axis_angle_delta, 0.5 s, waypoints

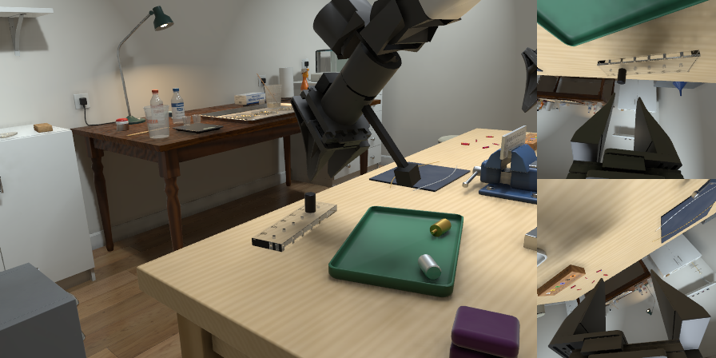R 296 -300 967, 70 6 -71, 23 93 30, 75. L 436 253 938, 68 -12 -72, 23 97 5, 36. Camera 42 768 1115, 68 -68 -27, -72 -69 -5

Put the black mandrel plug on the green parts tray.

left position: 3.5 -1.7 -2.4; rotation: -0.71 -0.69 0.14 5.0
